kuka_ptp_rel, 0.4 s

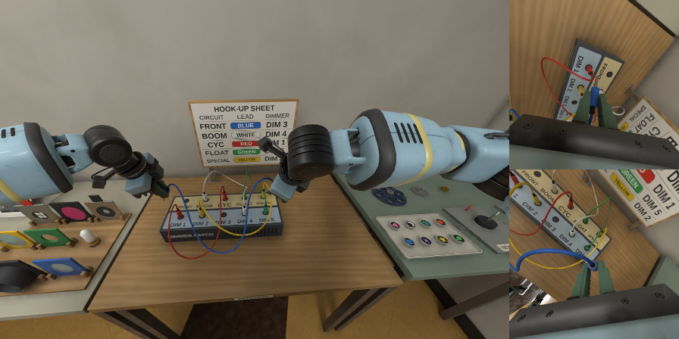R joints 120 35 -94 118 68 -80 29, 502 -103 276, 52 7 -85, 73 -56 40, 15. L joints 121 49 -104 99 90 -66 -32, 564 242 229, 30 -16 -94, 95 17 27, 14. Torso joints 467. Base. Camera 160 -7 600, 80 -7 -60, -8 -100 0

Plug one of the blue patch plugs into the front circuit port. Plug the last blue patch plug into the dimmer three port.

R: PTP_REL {A1 -4.01, A2 -8.90, A3 2.94, A4 -8.46, A5 -3.46, A6 4.49, A7 14.05}
R: GRIP(0.0)
L: PTP_REL {A1 -4.97, A2 0.24, A3 4.58, A4 -12.58, A5 11.99, A6 4.02, A7 -10.37}
L: GRIP(0.3)
SET_torso({t1 -0.8})
